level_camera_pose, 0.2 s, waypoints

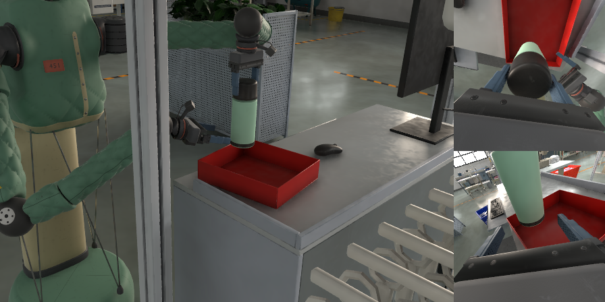R -9 585 1476, 88 26 40, 42 0 -91, 110. L 70 444 1512, 0 100 0, -71 0 -71, 77. Camera 726, 1 40 92, 100 -3 0
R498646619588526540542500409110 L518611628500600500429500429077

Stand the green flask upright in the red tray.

R502648621588526540542500409110 L518619628500600500429500429067
